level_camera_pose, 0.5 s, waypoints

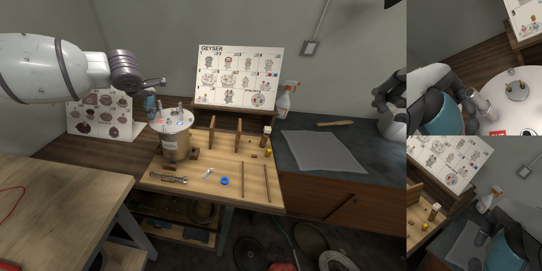R 472 212 329, -1 100 0, -1 0 100, 11, tips 24 36 133, 26 80 136, 9 54 93. L -215 356 560, 0 100 0, 16 0 -99, 0, tips 24 -43 133, 27 -71 135, 9 -54 83. Base. Head 11 40. Camera 583, 0 64 77, 100 0 0
R618553332499600500499500600011t500500500i500500500m500500500 L446589390500600500516500401000t500500500i500500500m500500500 B500500500 E500500

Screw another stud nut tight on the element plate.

R618553332500600500500500600011m500500499 L446589390500600501516501401007t500505500i501495500m500499506 B500500501
